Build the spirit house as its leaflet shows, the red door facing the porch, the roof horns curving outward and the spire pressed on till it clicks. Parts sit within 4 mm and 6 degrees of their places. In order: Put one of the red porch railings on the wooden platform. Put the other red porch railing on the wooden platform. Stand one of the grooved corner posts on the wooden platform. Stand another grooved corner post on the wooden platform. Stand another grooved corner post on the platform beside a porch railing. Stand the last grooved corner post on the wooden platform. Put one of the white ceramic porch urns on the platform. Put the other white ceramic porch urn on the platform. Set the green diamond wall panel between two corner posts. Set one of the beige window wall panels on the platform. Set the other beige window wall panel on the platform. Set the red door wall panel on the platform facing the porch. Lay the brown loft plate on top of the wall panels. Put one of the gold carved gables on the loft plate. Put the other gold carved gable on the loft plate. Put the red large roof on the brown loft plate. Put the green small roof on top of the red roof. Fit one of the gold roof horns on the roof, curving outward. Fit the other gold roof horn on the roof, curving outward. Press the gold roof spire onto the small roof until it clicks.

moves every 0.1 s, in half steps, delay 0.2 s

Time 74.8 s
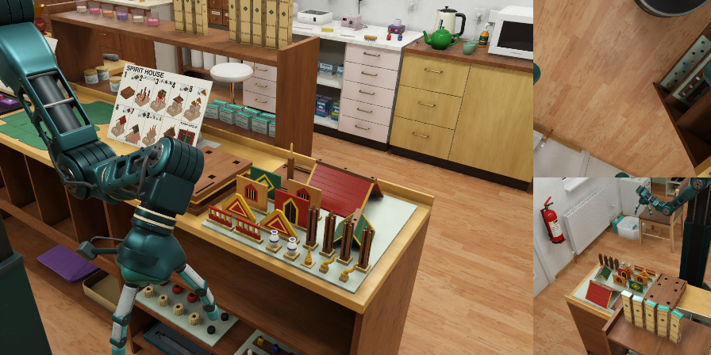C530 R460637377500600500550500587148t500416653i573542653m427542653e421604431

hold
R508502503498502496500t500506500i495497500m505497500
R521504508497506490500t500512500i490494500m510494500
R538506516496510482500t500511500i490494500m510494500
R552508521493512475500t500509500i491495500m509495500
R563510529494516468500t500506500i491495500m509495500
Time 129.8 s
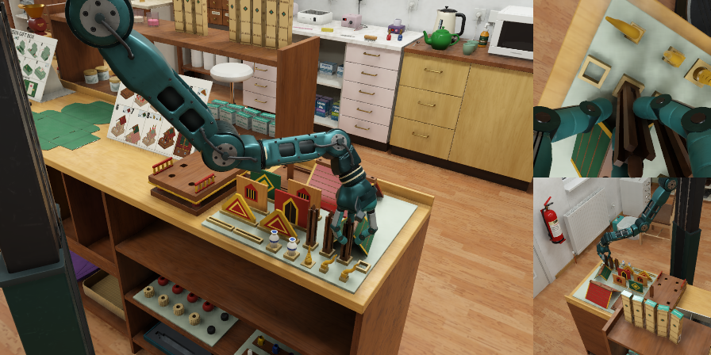C530 R555673475500600500418501557020t500482652i518510653m485509654e477608467

Rt500504500
Rt500504500
Rt500504500
Rt500504500
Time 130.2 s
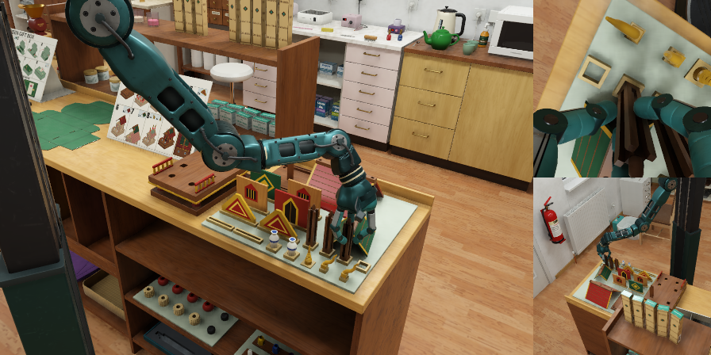C530 R555673475500600499418501557018t500487652i518510652m484509653e477608467

Rt500504500
Rt500504500
Rt500500499m502499499
Rt500503497i494496497m507496496
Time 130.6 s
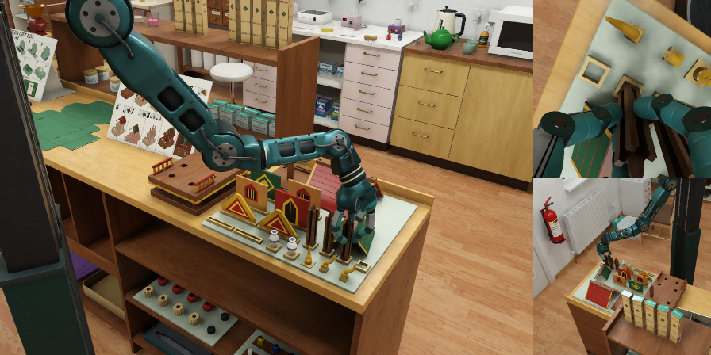C530 R555673475500600499418501557015t500492652i518510652m484509653e477608467

Rt500507496i488493495m512493494
Rt500509495i486492493m514492492
Rt500508496m513492493
R500494500i488493494
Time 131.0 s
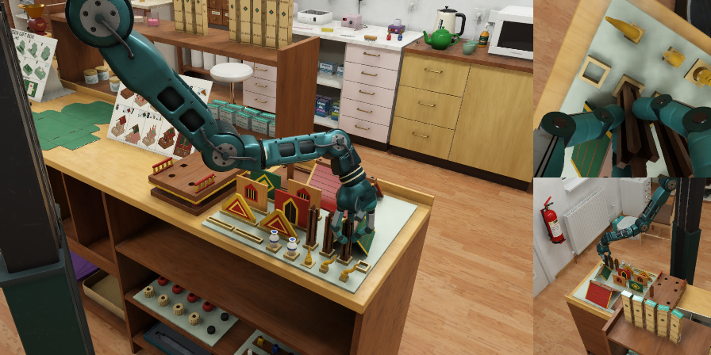C530 R555673475500600499418501557011t500494651i516509652m486508652e477608467

R500482500
R500464500
R500442500
R500420500
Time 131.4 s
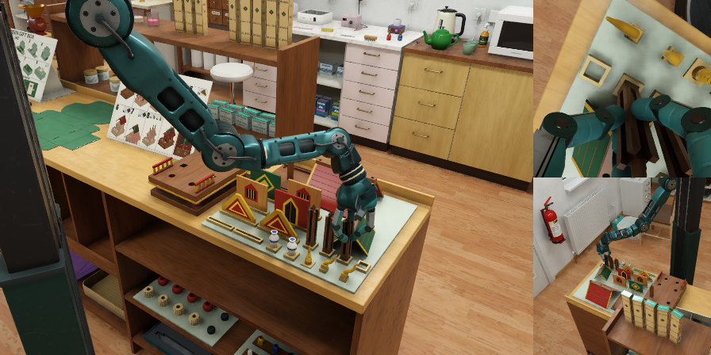C530 R555670475500600499418501557011t500494651i516509652m486508652e477608467

R502402502
R500394510500496500500
R490394522500492502500
R474408538500488502500
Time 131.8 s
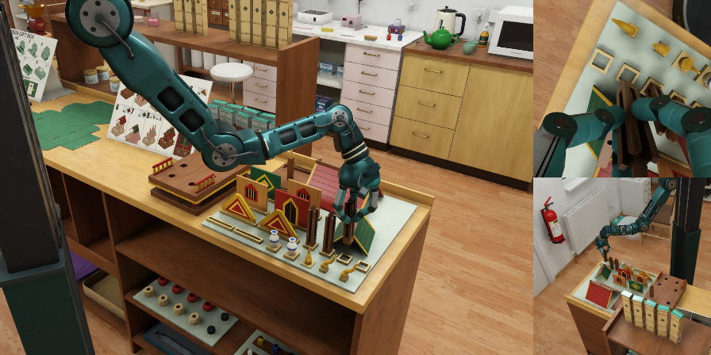C530 R555652476501600500418501557011t500494651i516509652m486508652e478607468

R458422556500482502500
R442442568500476502500
R430462574500472502500
R426478578498470504500
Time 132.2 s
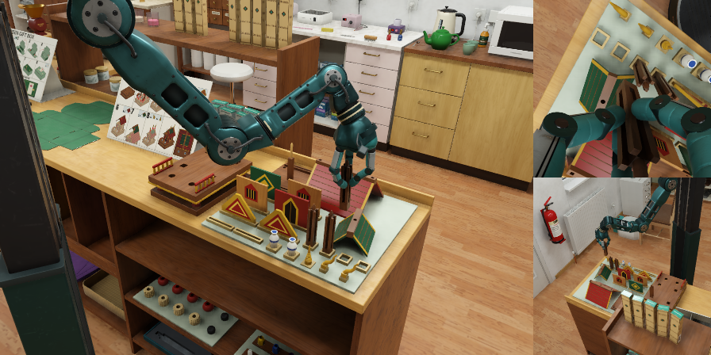C530 R548633485501600500412501547011t500494651i516509652m486508652e477607473

R428486582498468504500
R432490584500468502500
R432492584502470502500
R432492584500470504500
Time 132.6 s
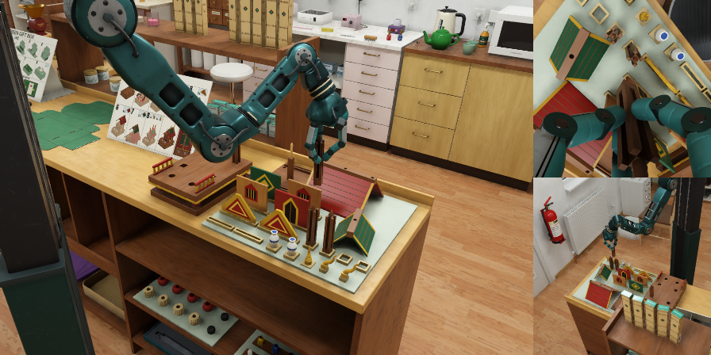C530 R533628502500600499403500526011t500494651i516509652m486508652e470609480

R430490584500470502500
R430488584500468502500
R430490584500468502500
R432490584502470502500
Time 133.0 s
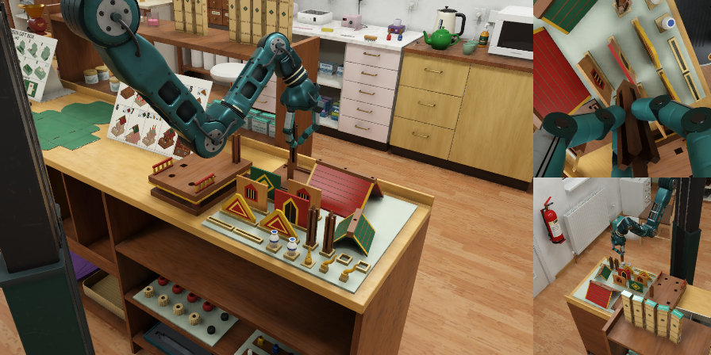C530 R518626521499600498400499503011t500494651i516509652m486508652e463609488

R432490584502470502500
R432490584500470502500
R432490584500470502500
R430490584500470502500
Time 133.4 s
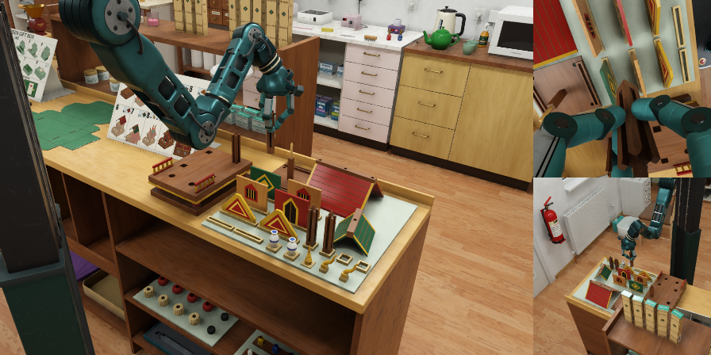C530 R503624539499600498402499480011t500494651i516509652m486508652e457607496

R430490584500470502500
R432488584502468502500
R432488584502468502500
R432490584500470502500
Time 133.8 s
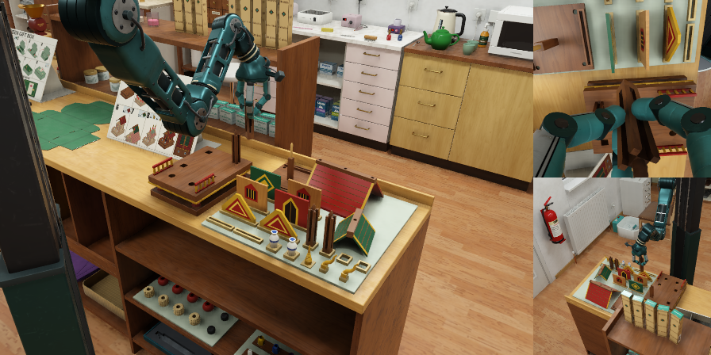C530 R488622557498600497409497458011t500494651i516509652m486508652e451603505

R432490584500470502500
R432492586502470502500
R436496588502470502500
R440510584502470500500
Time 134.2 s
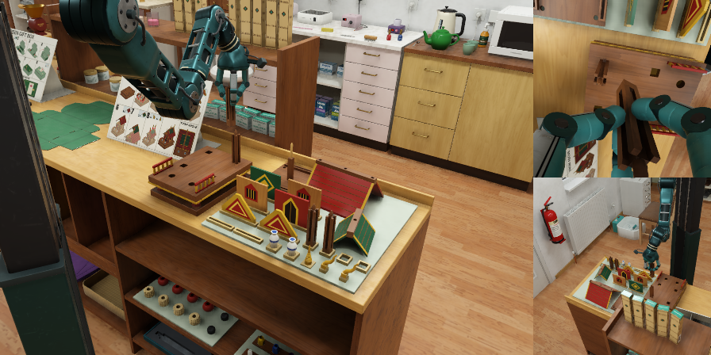C530 R473620576498600496421496438011t500494651i516509652m486508652e445596515

R442528580502472500500
R446554566502478502500t500506497i487494494m513491493
R458580546502484502500i487494494
R474596524502490500500i487494494
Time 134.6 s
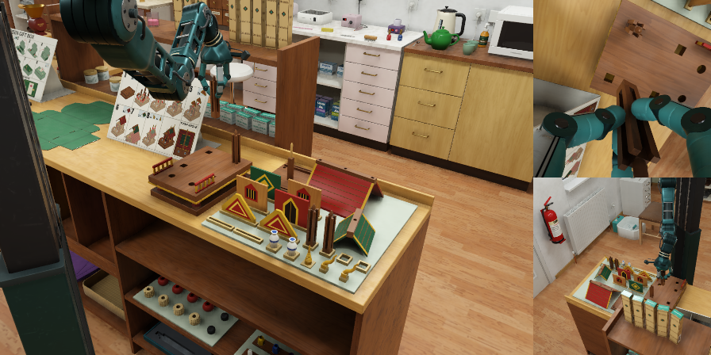C530 R460623594498600495436495423011t500494651i516509652m486508652e440588522

R488600506502494500500i487494494
R496592498i487494494m513491493
R502578498i487494494m513491493
R502556498i487494494m513491493
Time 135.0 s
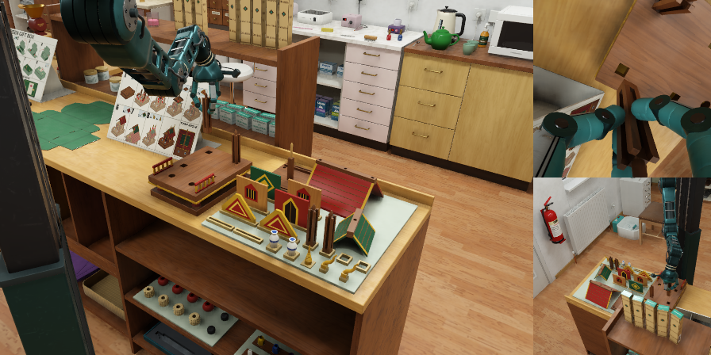C530 R454643598498600495442495419011t500494651i516509652m486508652e437590521

R502536498i487494494m513491493
R502520500i487494493m513491492
Ri487494493m513491492
R500502498i487494493m513491492
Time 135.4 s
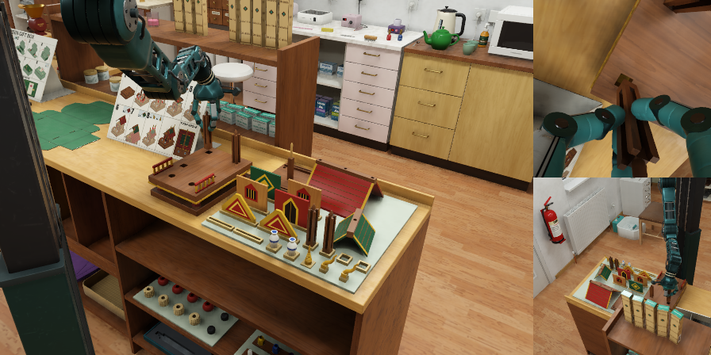C530 R455654598498600496442495419011t500494651i516509652m486508652e438590521

R500500498i487494494m513491493
Ri487494494m513491493
R500500502502500500500i487494494m513491493
R502504502i487494493m513491492
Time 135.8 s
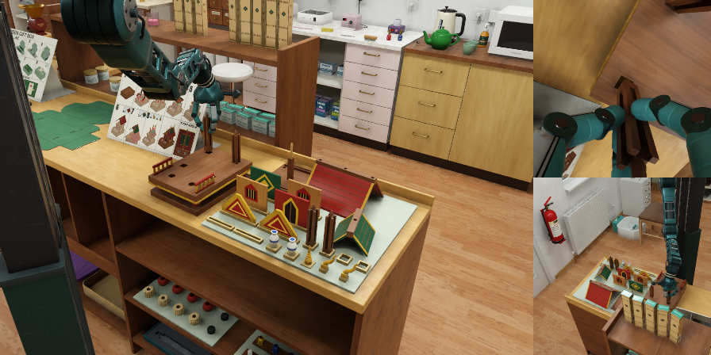C530 R455655598498600496442495419011t500494651i516509652m486508652e438591521

R502506502502498500500i487494493m513491492
R502504502i487494493m513491492
R500504500t499507497i487494494m513491493
Rt499507497i487494494m513491493
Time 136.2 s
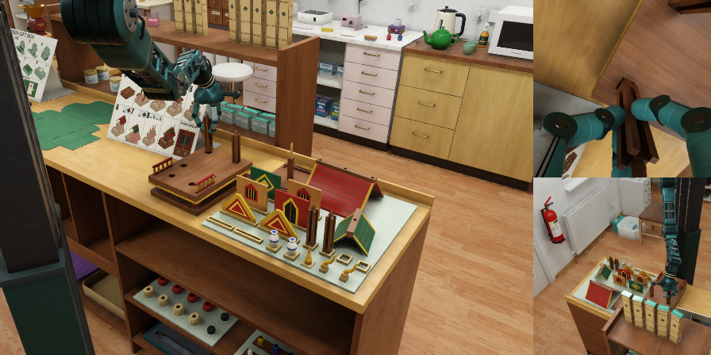C530 R455656599498600497443497418011t500494651i516509651m486508652e438591521

R500502500i487494494m513491493
R500506500t499506496i487494493m513491492
R500510500t499506496i487494493m513491492
R500510500t499506496i487494493m513491492
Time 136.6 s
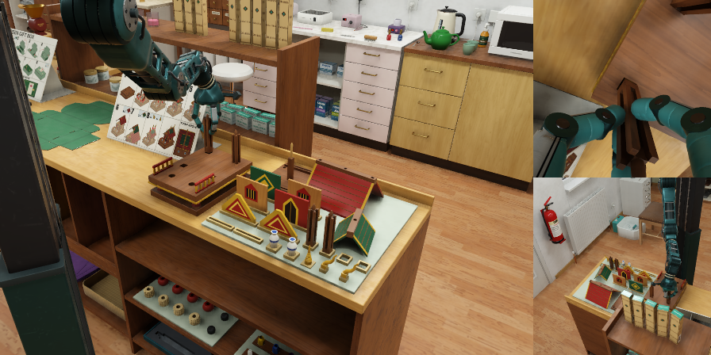C530 R455656599498600497443497418011t500494651i516509652m486508652e438591521

R500510500t499507497i487494494m513491493
R500510500t499507497i487494494m513491493
R500510500t499507497i487494494m513491493
R500510500t499506496i487494493m513490492
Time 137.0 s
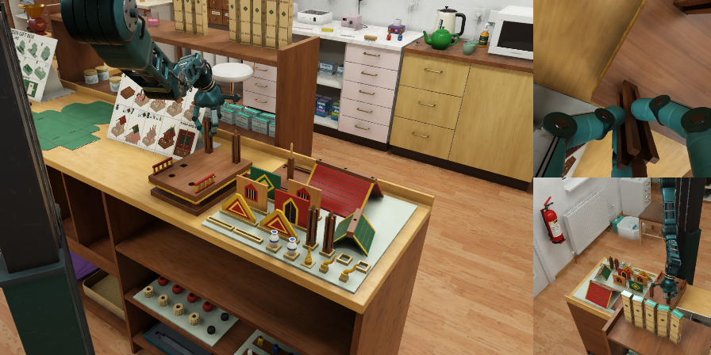C530 R455659599498600497443497418011t500494651i516509652m486508652e438590521

R500510500t499506496i487494493m513490492
R500510500t499506496i487494493m513490492
R500508500t499506497i487495494m513490493
Rt499506497i487495494m513490492
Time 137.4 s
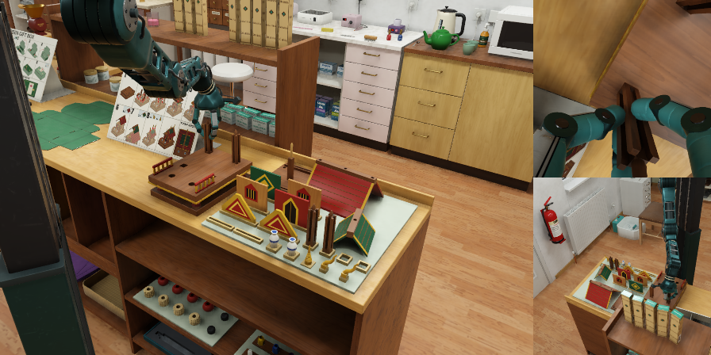C530 R455661599498600497443497418011t500494651i516509651m486508652e438589522

Rt499506497i487495494m513490492
Rt499507497i487495494m513490492
Rt499507497i487495494m513490492
Rt500503498i494497497m507495496
Rt500500499i499500500m501500500
Rt500499500i501500500m499500500
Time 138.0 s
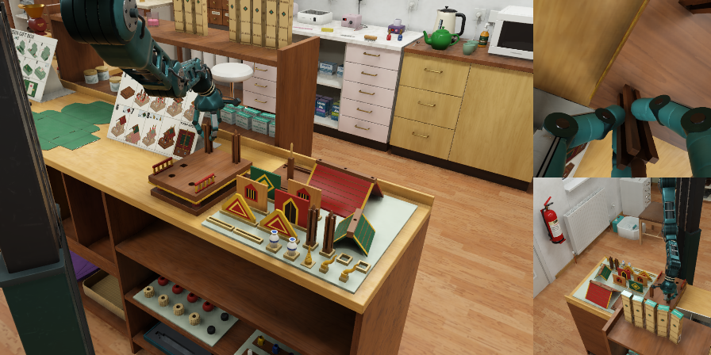C530 R455662599498600497443497418013t500493651i517510652m485509652e438589522

Rt500498500i501501500m499501500
Rt500498500i502501500m499501500
Rt500497500i502501500m498501500
Rt500486501i508504500m492504500
Rt500485501
Ri505503500m496502500
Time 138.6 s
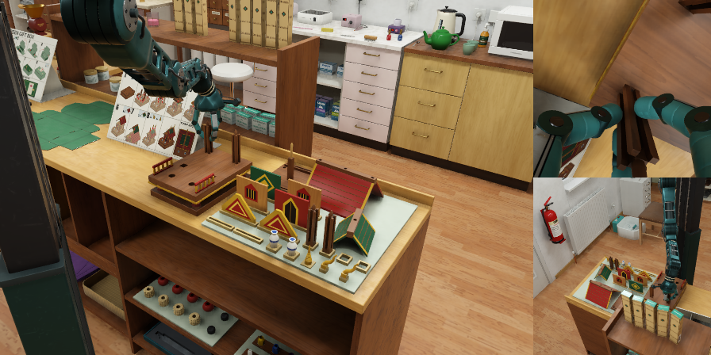C530 R455662599498600497443497418022t500487651i520512652m481511652e438589522

Ri500500501m501500500
R500494500t500498500i498499500
R500484500i497498500
R500464500
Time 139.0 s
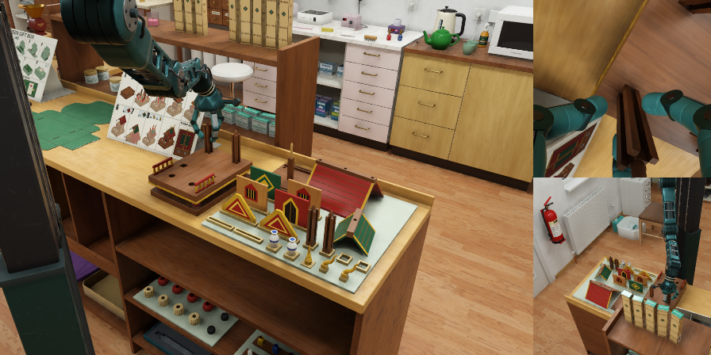C530 R455661599498600497443497418035t500476652i524514653m478513652e438589522

R500442498
R510426494500504500500
R528416490498508500500
R554432480498514500500
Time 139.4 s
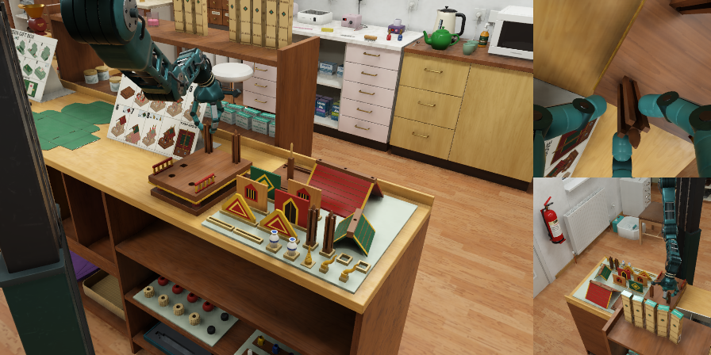C530 R456650599498600498442497419033t500475652i522513652m479512652e438592520

R580466468498522500500
R594496458498526502500
R598508452498528500500
R596512446498530500500
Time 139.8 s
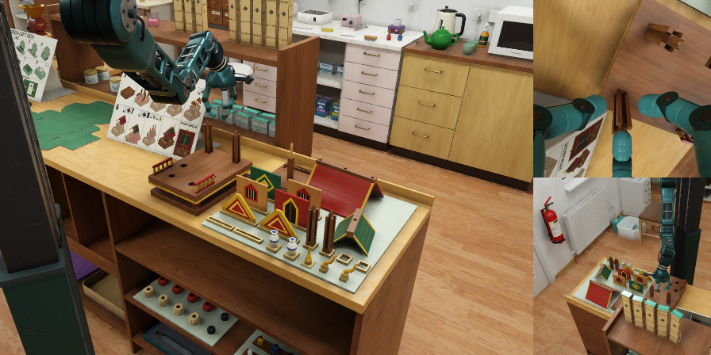C530 R471641592497600497431496428033t500475652i522513652m479512652e445593518

R594512444500530500500
R588512440500528500500
R586510436498528498500
R584510434498530498500
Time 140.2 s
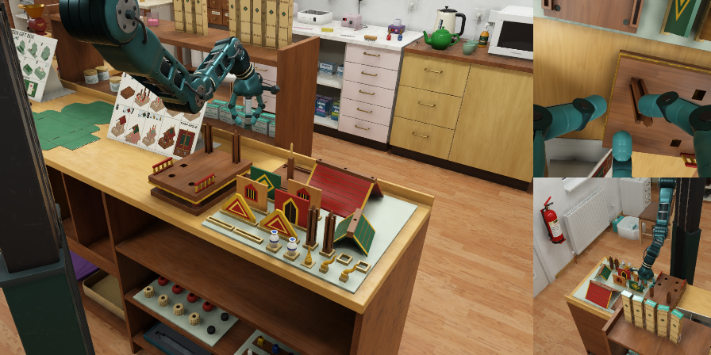C530 R491644580496600498417496445033t500475652i522513652m479512652e453597512

R582510430500530498500
R578510426500530498500
R576510422498530500500
R570510418498530500500
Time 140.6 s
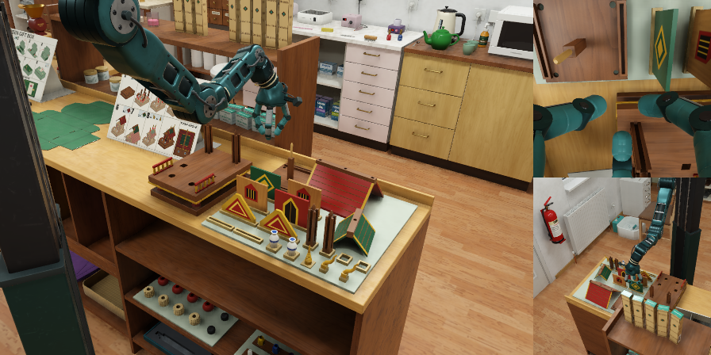C530 R509646565497600498406496465033t500475652i522513652m479512652e460600504

R566510416500530498500
R564508414500530498500
R560508410498532498500
R554510406498532498500
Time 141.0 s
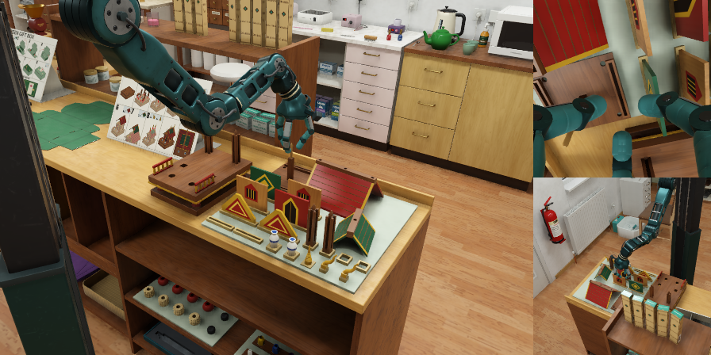C530 R523648547497600499401497487033t500475652i522513652m479512652e466603496

R550510406500532498500
R546508404500532500500
R542508400500532500500
R538508398498532498500
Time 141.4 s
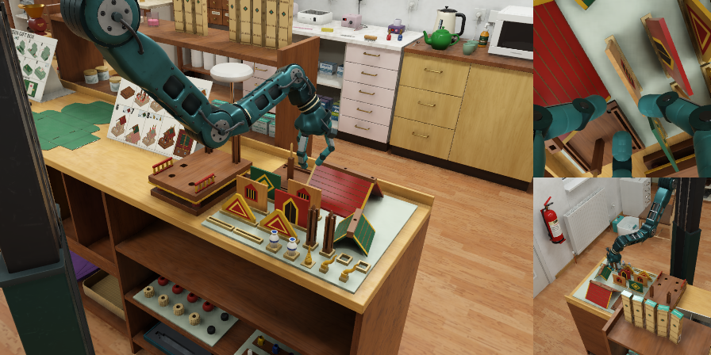C530 R534650526497600500401497512033t500475652i522513652m479512652e469606487

R532506398498532498500
R526506396498534498500
R522506396498534498500
R516506404498530498500
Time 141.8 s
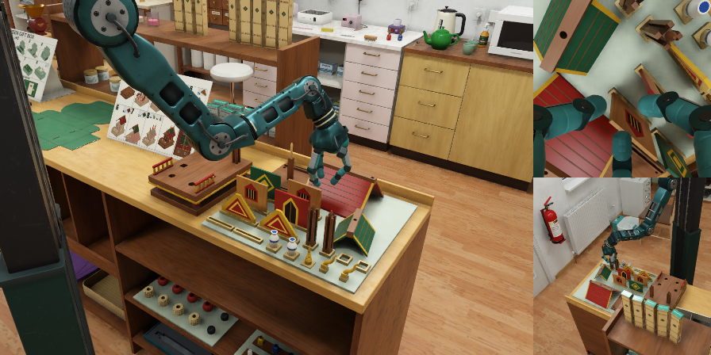C530 R542651504498600500407498536033t500475652i522513652m479512652e471609478

R510506416500526498500
R506504434500520498500
R502502454498514500500
R500502474498510500500
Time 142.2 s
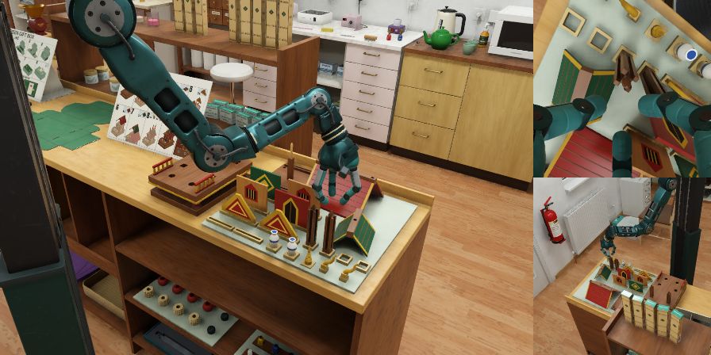C530 R544653486500600501415499553033t500475652i522513652m479512652e470612470

R500502490
hold
hold
R502516500t500499500m499501500
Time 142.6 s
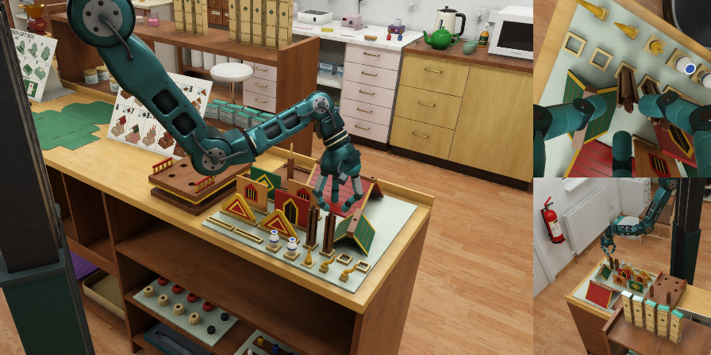C530 R544653482500600500418500557033t500475652i522513652m479512652e470612469

R504536502
R502556502
R500568502500498498500
R498566500
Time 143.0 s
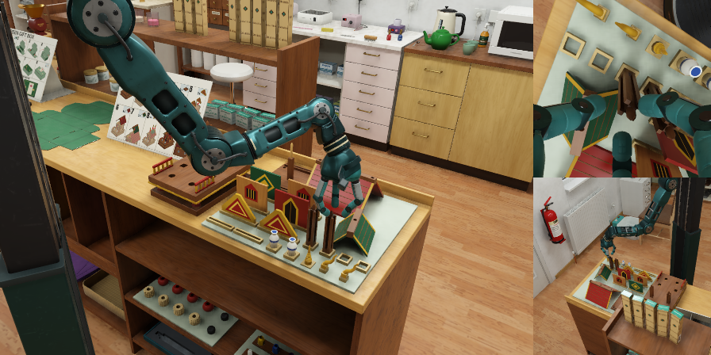C530 R545660482499600500418500557034t500474652i522513652m478513652e470612469

R500552500
R500534500
R500522500
hold
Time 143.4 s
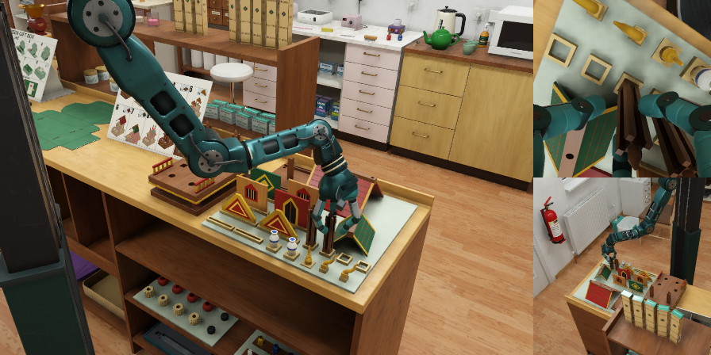C530 R545671482500600500417500556034t500474652i522513652m478513652e469613469

hold
R500500500
hold
Rt500502500i498499500m502499500
Rt500504500i496498500m504498500
Rt500504500m504498500
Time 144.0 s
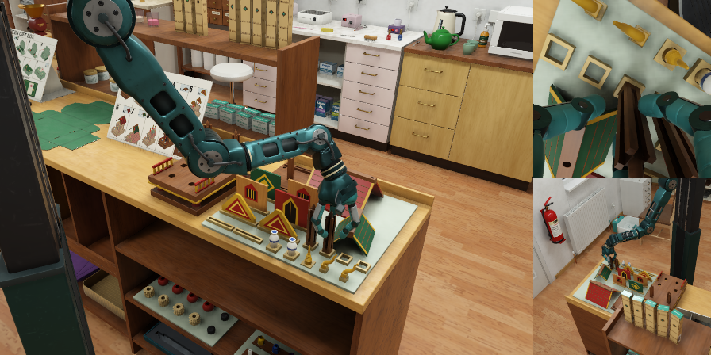C530 R545673482500600500417500556034t500475652i522512652m478513652e468613469

Rt500504500i496498500m504497500
Rt500504500i496498500m504497500
Rt500504500i496498500m504497500
Rt500504500i499499500m502499500
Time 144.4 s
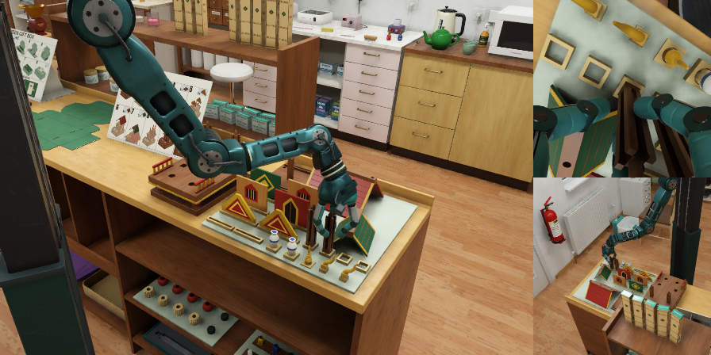C530 R545673482500600500417500556023t500480652i517510652m483510653e468613469

Rt500504501i501500500m500500499
Rt500504500m500500499
Rt500505500
Rt500505500
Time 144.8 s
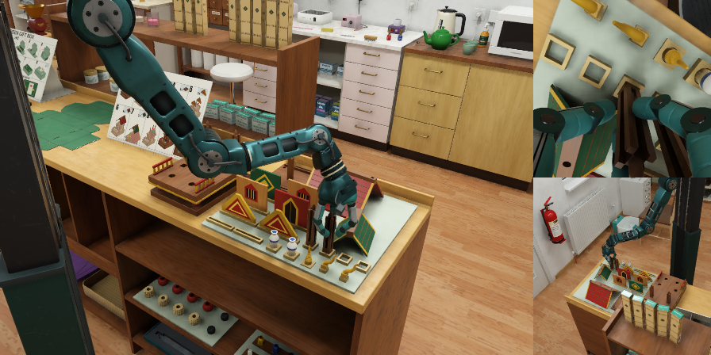C530 R545673482500600500417500556020t500485653i517510653m483510653e468613469

Rt500505500
Rt500505500
Rt500505500
Rt500501499i497498499m502499499
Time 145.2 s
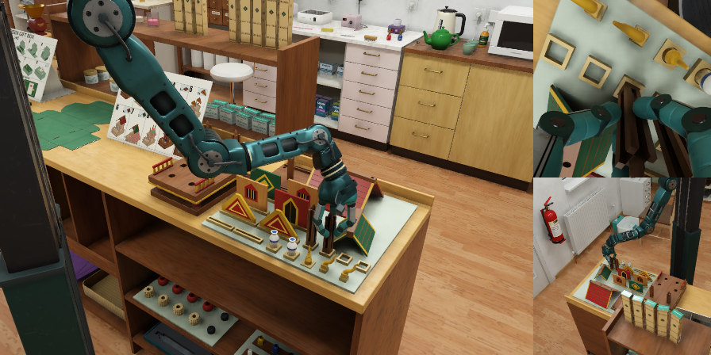C530 R545673482500600500417500556016t500492653i518510653m483510652e468613469

Rt500503497i492495496m507496497
Rt500507495i487493494m512493494
Rt500509495i487492493m513492493
R500498500t500508496
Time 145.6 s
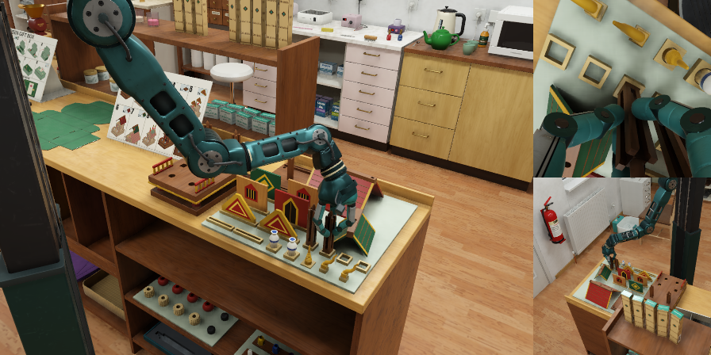C530 R545673482500600500417500556011t500494651i516509652m484509652e468613469

R500488500t500507496
R500472500
R500450500
R500430500
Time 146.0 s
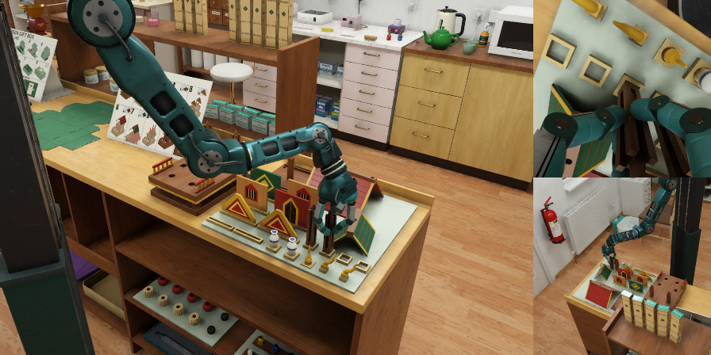C530 R545670482500600500417500556011t500495651i515509652m485509652e468613469

R500410500
R500396500
R502388502
R502388506498498502500
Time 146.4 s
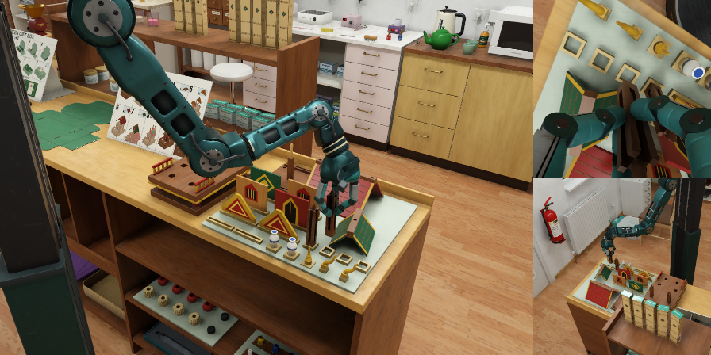C530 R545651482501600500417501556011t500495651i515509652m485509652e470612469

R488394518498492502500
R470406534500484502500
R450434550500472502500
R434462560500464504500
